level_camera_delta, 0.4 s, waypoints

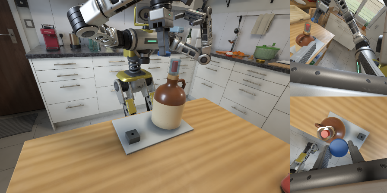R 74 68 484, 19 98 -9, -40 -1 -92, 46. L 213 -50 828, -74 27 -62, -67 -24 70, 110. Camera 397, 3 47 88, 100 -6 0

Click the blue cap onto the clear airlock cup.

R514502511500501500490 L500500500500500500500
